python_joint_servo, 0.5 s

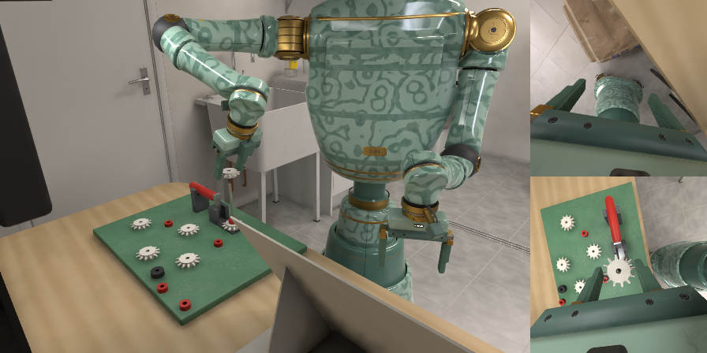R joints 108 60 -126 126 120 -111 45, 314 -349 185, -23 -36 -90, -83 56 -2, 55. L joints 19 -4 -26 94 56 -140 80, 403 81 30, 0 0 -100, 0 -100 0, 110. Torso joints 388. Camera 1134 -51 538, -89 -22 -40, -23 97 -4
right.servo_j([1.892, 1.045, -2.204, 2.193, 2.103, -1.945, 0.791])
right.gripper.move(0.055)
left.servo_j([0.326, -0.074, -0.445, 1.646, 0.978, -2.438, 1.400])
left.gripper.move(0.110)
torso.move(0.388)

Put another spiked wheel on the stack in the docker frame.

right.servo_j([1.776, 1.020, -2.198, 2.142, 1.984, -1.865, 0.762])
right.gripper.move(0.051)
